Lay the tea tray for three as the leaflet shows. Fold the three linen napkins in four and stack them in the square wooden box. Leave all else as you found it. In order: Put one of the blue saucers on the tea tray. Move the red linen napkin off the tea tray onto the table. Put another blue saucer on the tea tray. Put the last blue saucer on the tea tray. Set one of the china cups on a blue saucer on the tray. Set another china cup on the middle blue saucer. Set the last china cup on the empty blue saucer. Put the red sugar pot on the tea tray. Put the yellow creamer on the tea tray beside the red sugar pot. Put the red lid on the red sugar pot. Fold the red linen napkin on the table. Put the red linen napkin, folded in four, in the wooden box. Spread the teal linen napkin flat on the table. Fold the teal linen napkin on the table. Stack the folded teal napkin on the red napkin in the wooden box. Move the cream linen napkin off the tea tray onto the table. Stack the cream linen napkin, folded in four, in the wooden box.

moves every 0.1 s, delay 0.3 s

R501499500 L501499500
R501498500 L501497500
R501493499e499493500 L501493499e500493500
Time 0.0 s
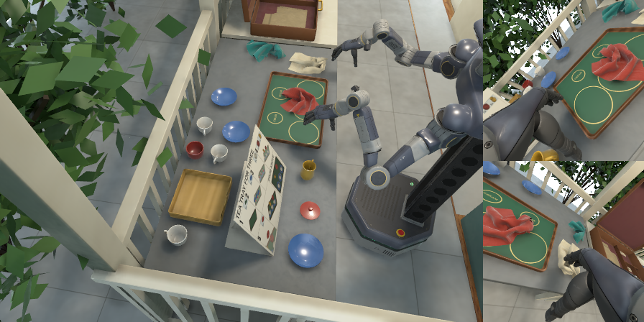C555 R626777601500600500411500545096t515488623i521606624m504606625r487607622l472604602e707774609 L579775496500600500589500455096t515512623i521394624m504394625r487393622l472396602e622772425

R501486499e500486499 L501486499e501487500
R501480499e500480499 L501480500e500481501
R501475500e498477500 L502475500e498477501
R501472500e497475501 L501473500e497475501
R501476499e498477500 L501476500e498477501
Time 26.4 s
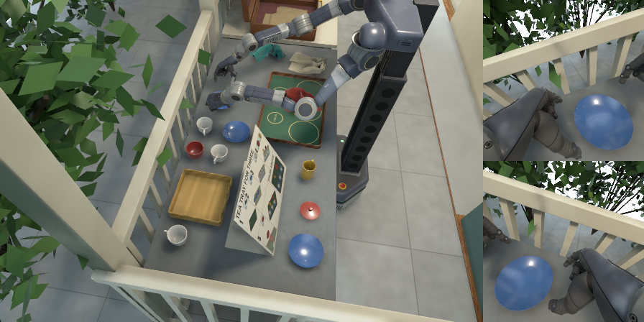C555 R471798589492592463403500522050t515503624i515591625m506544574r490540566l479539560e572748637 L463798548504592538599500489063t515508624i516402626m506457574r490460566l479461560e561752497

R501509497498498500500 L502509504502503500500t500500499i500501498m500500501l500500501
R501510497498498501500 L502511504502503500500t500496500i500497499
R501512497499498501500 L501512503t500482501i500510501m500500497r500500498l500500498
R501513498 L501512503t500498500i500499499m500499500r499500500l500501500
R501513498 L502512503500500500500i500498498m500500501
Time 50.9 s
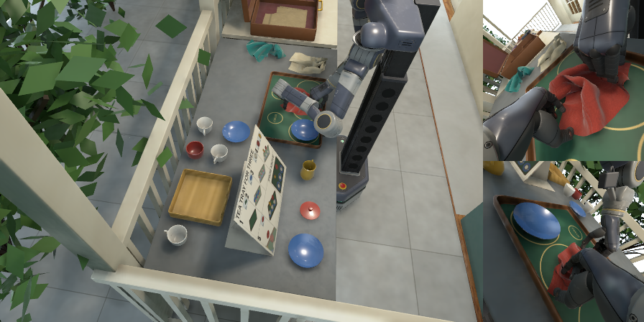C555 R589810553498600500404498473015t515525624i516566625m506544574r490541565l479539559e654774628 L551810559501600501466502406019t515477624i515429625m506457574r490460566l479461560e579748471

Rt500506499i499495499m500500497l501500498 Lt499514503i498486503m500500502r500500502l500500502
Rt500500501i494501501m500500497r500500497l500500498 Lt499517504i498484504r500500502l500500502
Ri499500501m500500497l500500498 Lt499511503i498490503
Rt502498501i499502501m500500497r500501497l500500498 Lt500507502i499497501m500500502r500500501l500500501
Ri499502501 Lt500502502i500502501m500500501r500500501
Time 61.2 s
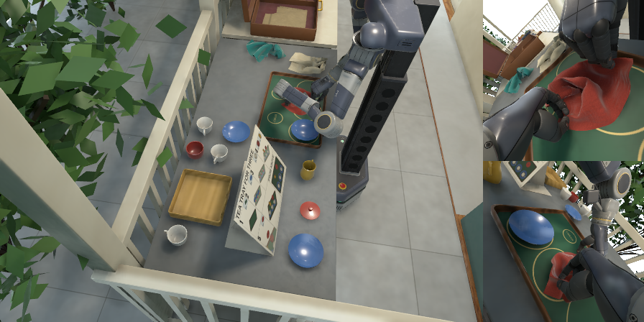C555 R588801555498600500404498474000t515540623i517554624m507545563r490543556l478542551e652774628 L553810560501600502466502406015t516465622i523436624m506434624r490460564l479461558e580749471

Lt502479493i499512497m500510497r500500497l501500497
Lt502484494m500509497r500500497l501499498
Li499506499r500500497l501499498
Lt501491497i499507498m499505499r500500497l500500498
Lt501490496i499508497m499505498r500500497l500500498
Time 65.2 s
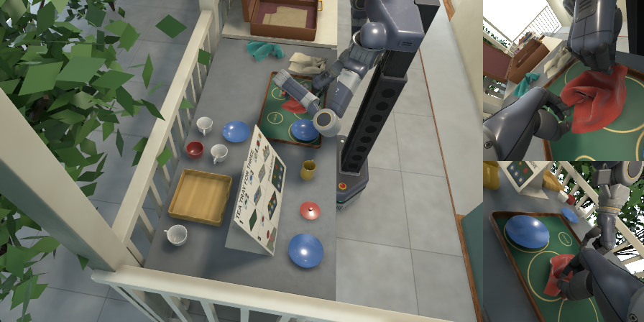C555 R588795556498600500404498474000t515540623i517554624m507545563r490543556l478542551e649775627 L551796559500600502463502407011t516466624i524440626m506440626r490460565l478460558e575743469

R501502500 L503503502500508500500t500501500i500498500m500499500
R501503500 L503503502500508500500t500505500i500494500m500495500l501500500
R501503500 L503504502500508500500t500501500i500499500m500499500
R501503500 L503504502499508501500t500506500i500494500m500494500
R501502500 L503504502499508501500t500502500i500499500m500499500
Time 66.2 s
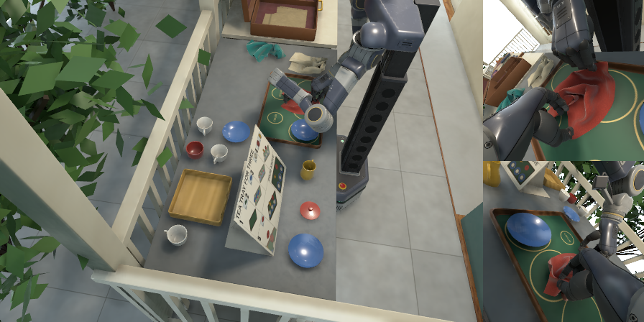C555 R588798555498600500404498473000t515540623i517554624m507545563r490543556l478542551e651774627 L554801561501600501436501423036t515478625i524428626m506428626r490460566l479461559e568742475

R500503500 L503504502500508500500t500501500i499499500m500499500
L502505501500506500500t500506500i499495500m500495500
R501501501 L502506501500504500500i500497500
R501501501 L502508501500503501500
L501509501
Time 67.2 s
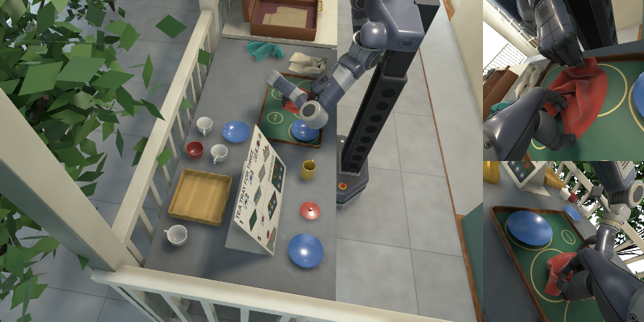C555 R588800555498600500404498474000t515540623i517554624m507545563r490543556l478542551e651774628 L555809562500600501424501436053t515488625i524419626m506419626r490460566l479461559e565745480

L501501500499500500500m500499500
R501500500
hold
Li500499500m500499500
Lt501498500i500501500m500501500
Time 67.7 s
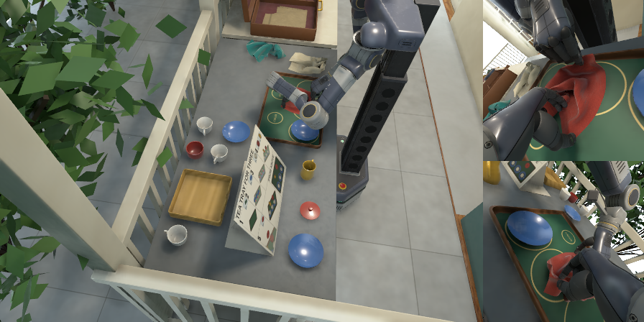C555 R588800555498600500404498474000t515540623i517554624m507545563r490543556l478542551e651774628 L555810562501600501424501436053t515488625i524419626m506419625r490460566l479461559e565745480

Lt501495500i500502500m500502500
Lt501490499i499505499m500505499r500500497l500500498
Lt501487498i499507499m500506499
Lm500506499r500500497l501500497
L501501500500500500500t500495500i500505500m500504500r500500497
Lm500503500
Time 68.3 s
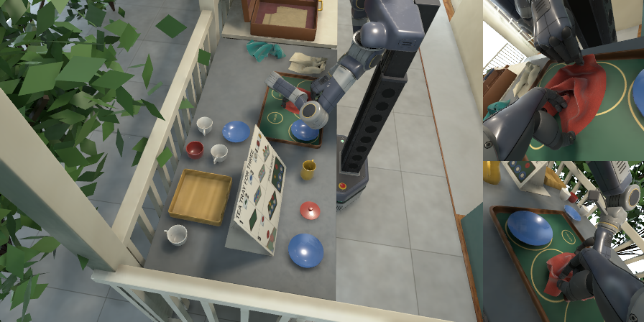C555 R588800555498600500404498474000t515540623i517554624m507545563r490543556l478542551e651774628 L555810561501600500424501436039t516478623i523424625m506424624r490460564l479461557e565745480

Lt500502501i500502500m500501500r500500499
L500501500t500505500i501500500m500499500r500500502l500500501
Lt499507501i500499501m500497501l500500503
Lt499507501m500497501
Lt499506501i500498501r500500502
Lt500505500i500498500l500500502
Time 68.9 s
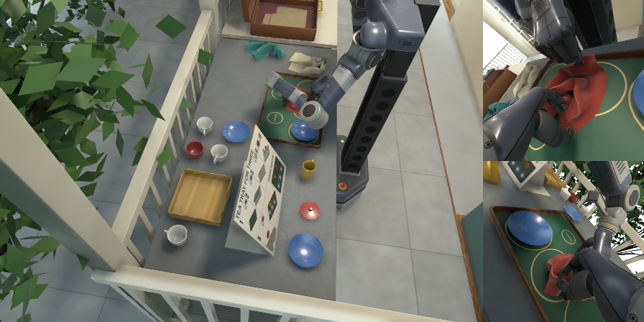C555 R588800555498600500404498474000t515540623i517554624m507545563r490543556l478542551e651774628 L555810562501600501424501436037t515478624i524425625m506426625r491460563l479461557e565745480

Lr500500502l500500501
Lt500502500i501500499m500501500
Lm501500500
Lt500495500i500503500m500502500
Lt501490499i499505500m500504499r500500498l500500498
Lt501486498i499507500m499506499r500500497
Lt501482496i499510498m500508498l501500497
Lt500489498i499508499r500500497
Lt500497500m500504500r500500497l501499497
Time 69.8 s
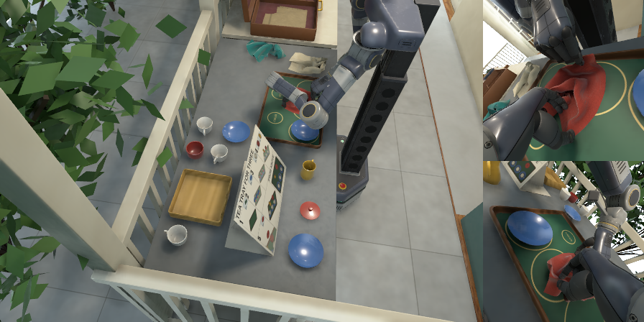C555 R588800555498600500404498474000t515540623i517554624m507545563r490543556l478542551e651774628 L555810562501600501424501436032t516475624i524427625m506429624r491460564l479461558e565745480

Lt500503502m500501501
Li500501500
Lt500505501i501500500m500498500r499500501l500501501
Lt499506501i501499501m500498501r499500502
Lt499506501m500498501r499499505l500500502
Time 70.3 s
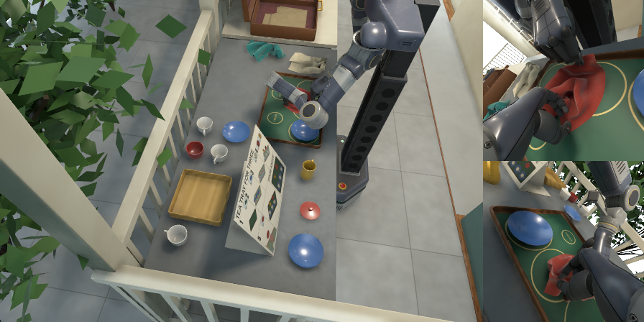C555 R588800555498600500404498474000t515540623i517554624m507545563r490543556l478542551e651774628 L555810562501600501424501436017t516467623i523434624m506435624r491460561l479460555e565745480

Lt499502501i500497501l500500504
Lt500495500i500501500m500502500r500499502l500500503
Lt501489497i500503499m500505498r500499498l500500499
Lt501488497i500505499m500506498r500500497
Lt501486496i499507499m500506498r500500497
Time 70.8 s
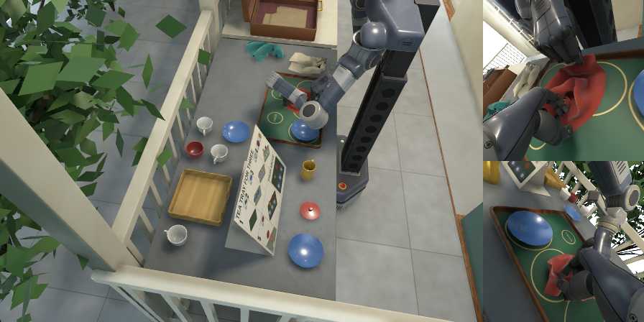C555 R588800555498600500404498474000t515540623i517554624m507545563r490543556l478542551e651774628 L555810562501600501424501435023t515471624i523433625m506432625r490460565l479461558e565745480

Li499506499m500504499r500500497l501499498
Lt501488496i499508498m500506498l501499498
Lt501493498r500500497l501499498
Lt501494498i500505499m500505499l500500498
Lt500498500m500503500r500499497l500500498
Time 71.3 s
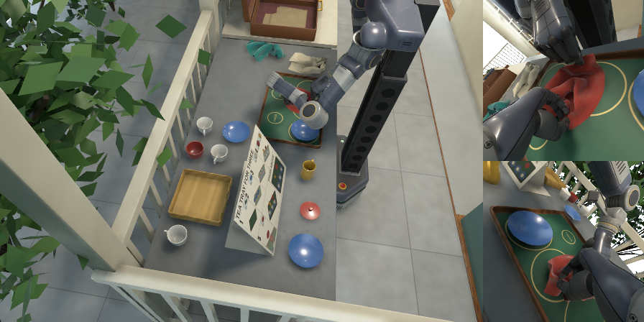C555 R588800555498600500404498474000t515540623i517554624m507545563r490543556l478542551e651774628 L555810562501600501424501436000t516455620i523440624m506440623r490459561l479460556e565745480

Lt500496499i499504499m499503500l500500498
L501501500t500497499i499504499r500499498l500499498
Lt501493498i499506499m500504499r500499498
hold
Lt502487494i499509497m500507497r500499499
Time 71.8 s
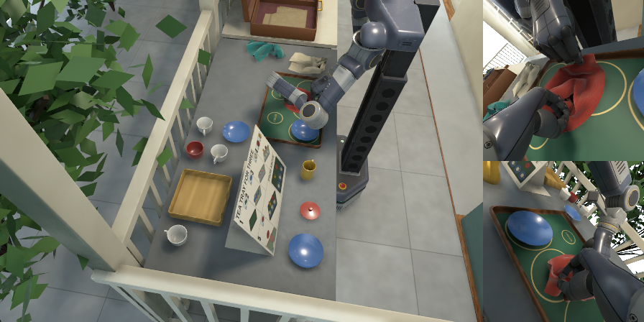C555 R588800555498600500404498474000t515540623i517554624m507545563r490543556l478542551e651774628 L555810561501600501424501436000t516451620i523443623m506445622r490458557l478459552e565745480

Lt502486492i499510496m499508496
Lt503481490i498513495m499510495
Lt503481489m499510495
Li497513495
Lt503482490i497514494m500508496
hold
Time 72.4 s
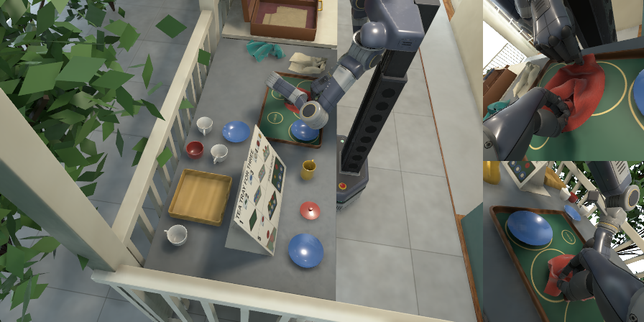C555 R588800555498600500404498474000t515540623i517554624m507545563r490543556l478542551e651774628 L555810562501600501424501435000t516448619i524444624m505449622r490457556l478459551e565745480

hold
Lt503482490i497515494m501507497
hold
hold
Lt502481489i498516494m499508496
hold
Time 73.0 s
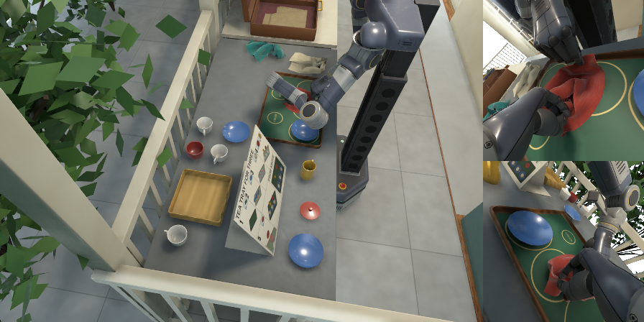C555 R588800555498600500404498474000t515540623i517554624m507545563r490543556l478542551e651774628 L555810561501600501424501436000t517448619i523443625m507451621r490457556l478459551e565745480

Lt501480488i497517493
Lt501479488
hold
hold
R501499500 L501501500
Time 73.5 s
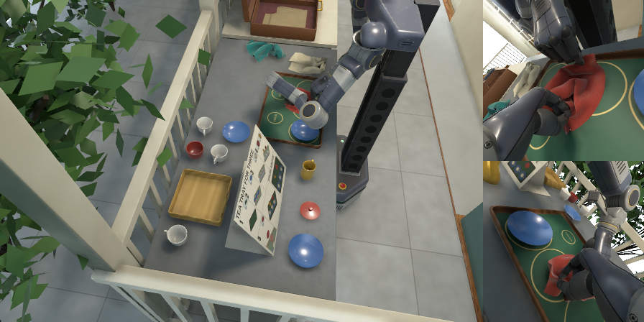C555 R588800555498600500404498474000t515540623i517554624m507545563r490543556l478542551e651774628 L555810562501600501424501435000t518448620i525444625m507452621r490457556l478459551e565745480

R501498500 L501499500
R501497501 L501496500e497496498
R501496501 L501493500
R501496500 L501491500
R500495501 L501489500
R500493502 L500487500500498500500
R501492502 L498485499500496500500
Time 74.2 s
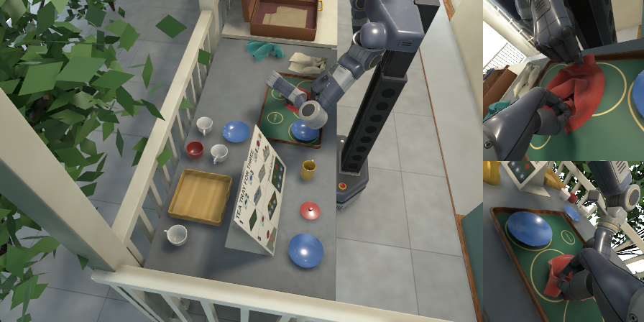C555 R588799555498600500404498474000t515540623i517554624m507545563r490543556l478542551e650775627 L555807561501600500424501436000t519448620i525444625m507452621r490457556l478459551e564744480

R501490502 L497482497500495500500
R501489503 L496479497500494500500
R500488503 L496479497500493500500e502491491
R499488504 L496479497500492500500t500483490i496515494m498506497r499499499l500499499e502491491
R500488504 L496480497500493499500t499491495i497510497m498502500r499499498l500499498e502492492
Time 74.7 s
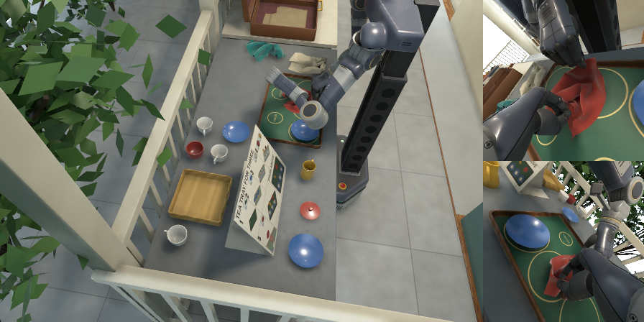C555 R588794556498600500404498474000t515540623i517554624m507545563r490543556l478542551e647776627 L553798560501600501429501430000t518448620i525444625m507452621r490457556l478459551e565741476

R500489503 L496482497500494499500t498499499i498505499m498498502
R500492502 L498486498500496500500t497508502i499501500m499494503r500499498l500499498
R500495502 L499491499500497500500t497508502i499500500r500500501l500500501
Lm500494503r500501503l501501503
Lr500502504l501502504
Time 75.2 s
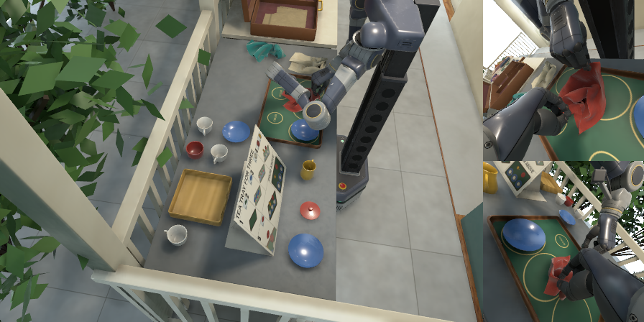C555 R587789557498600500404498474000t515540623i517554624m507545563r490543556l478542551e641776627 L551789559501600501437501422000t517449620i525444626m505452622r490457554l478457549e566737472

R501500501 Li500501500r500501504l501502503
Lt498506502i500505500m500502501r500502509l501503508
Lt499504502l501502507
Lm501503500
Lt500507502i501492502m500505496
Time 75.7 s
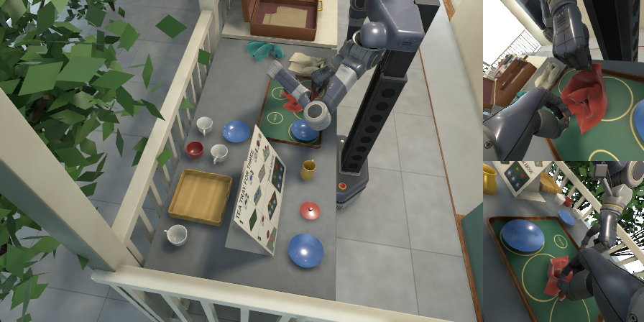C555 R587788558498600500404498474000t515540623i517554624m507545563r490543556l478542551e641777627 L550788558501600501439502421000t514457622i524445626m505446626r490459560l478460555e566737472

Lt500521504i500474504m499512482
Lt501541502i496459501m499512464
Lt502538500i493461498m500504457
Lt501532496i494474496
Li494485496m502495486
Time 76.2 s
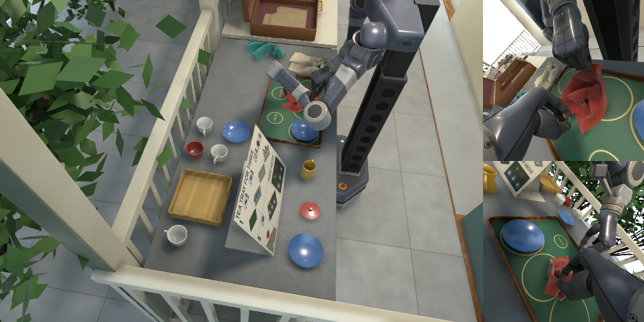C555 R587788558498600500404498474000t515540623i517554624m507545563r490543556l478542551e641777627 L550788558501600501439502421023t514480628i524423630m504461606r490460566l479461560e566737472

Lm501497495
hold
hold
hold
L501500501500499500500t500499501i499499500
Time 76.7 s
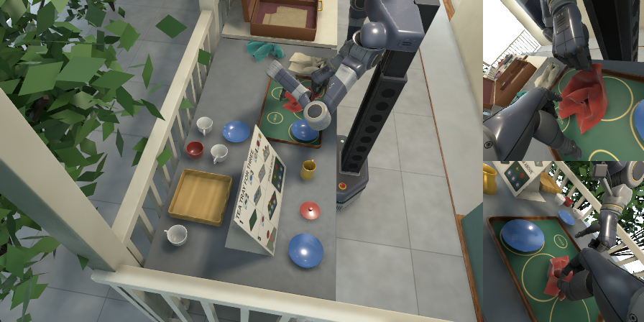C555 R587788558498600500404498474000t515540623i517554624m507545563r490543556l478542551e641777627 L550788558501600501439502421070t515511623i516396624m506457575r490460566l479461560e566737472

R502501500 L502502501500498500500t500496501i499501500
R502502500 L502504500500497501500i500502501
R501503499 L502506501500495501500i500506501
R501503499 L502507501500494500500t500497501i500506501
R502503499 L502508500500494500500t500489503i500512503m500500498r500500498l500500498
R502504499 L502508501500494500500t500496500i500504500m500501500r500500501l500499500
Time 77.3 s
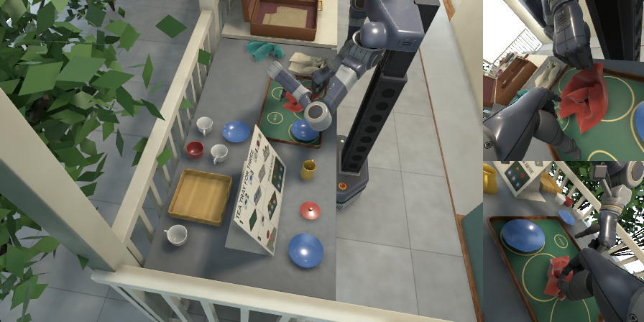C555 R587789557498600500404498474000t515540623i517554624m507545563r490543556l478542551e642776627 L551789558501600501442501419067t515509624i515397625m506456574r490460566l479461560e568738471

R501504500 L502507501500494500500t500495499m500500501r500500501l500500501
R501503500 L502507501500494500500t500496498i500498498m500500501r500500501l500500501
R502503499 L502508501500494500500t500497499i500501499
R502504499 L501508501500494500500t500496500i500504500
R502504499 L501508500500494501500t500495500i500505500e506502497
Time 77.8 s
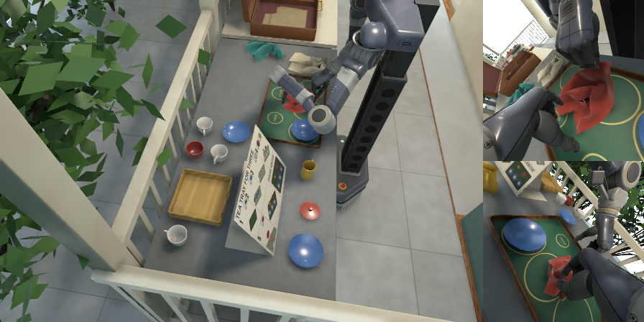C555 R587791557498600500404498474000t515540623i517554624m507545563r490543556l478542551e644776627 L551794558501600501452502413053t515500625i515407626m506457574r490460566l479461560e572741470

R501503499 L502508500500494501500t500495500i500505500
R501503499 L502507500500494500500t500492500i500508500
R501504499 L502507501500495500500t500496500i500505500
R502504499 L502508501500494500500t500492500i500508500
R502503500 L502508501500494500500t500496500i500505500
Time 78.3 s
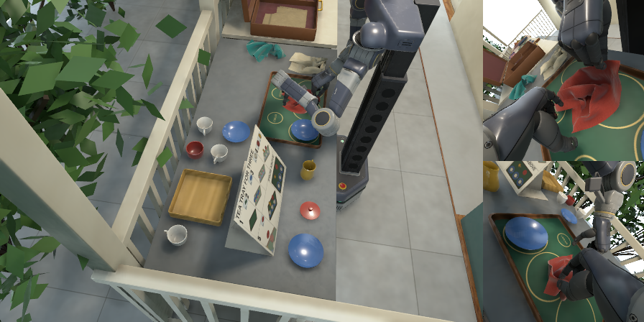C555 R588793556498600500404498474000t515540623i517554624m507545563r490543556l478542551e645776627 L552799558501600501463502407042t515492624i515414625m506456574r490460566l478461560e576743469

R501503500 L502508501500495500500t500493500i500505500
R501502500 L502508501500496501500t500497500i500505500
R501502500 L501509500499496501500t500497500i500505500
R501501500 L501509500t500499500i500502500
L501510500t501490499i501510499m500500498r500500498l501500499
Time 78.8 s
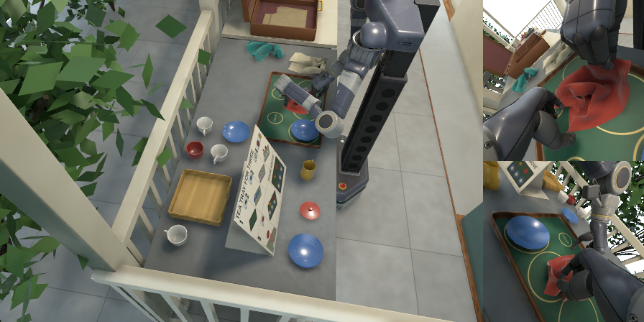C555 R588795555498600500404498474000t515540623i517554624m507545563r490543556l478542551e646776627 L552803559500600502472502404029t515483624i515423625m506456574r490460566l478461560e580746468

L501509501t500498500i500501500m500500501r501500500l501500500
L501508501t500494499i500506499m500500499r500500499l500500499
L501506500t499503500i499496500m500500501r500500501l500500501
L501504500
hold
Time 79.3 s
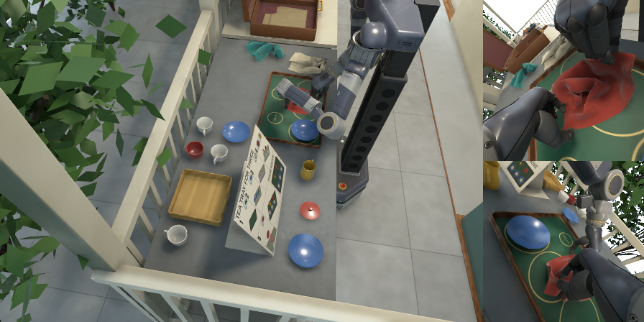C555 R588795555498600500404498474000t515540623i517554624m507545563r490543556l478542551e647776627 L552808559500600501474501403020t515478624i516429625m506457574r490460565l479461559e582748469

hold
hold
Lt501495500i501504500m500500499r500500499l500500499
Lt501488498i501511498m500500497r500500497l500500497
Lt502478495i502521495l501500497
Lt502473491i503526491m500500497r500500497
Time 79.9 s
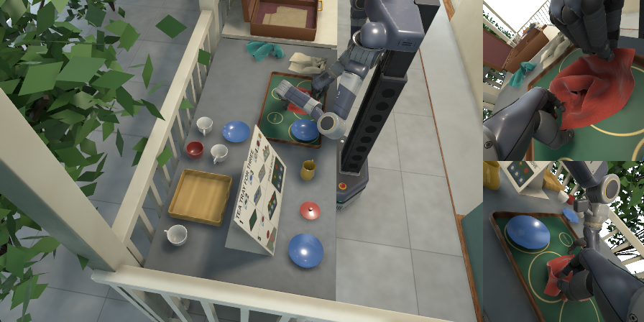C555 R588795555498600500404498474000t515540623i517554624m507545563r490543556l478542551e647776627 L552810559500600501474501403022t515479624i515427625m506457574r490460566l479461560e582748469

Lt499509502i499492502m500500502r500500502l500500502
Li498483505r500500502l500500502
Lt499519505i498481505
Lt500507501i499494501m500500502r500500501l500500501
Li499497500m500500501
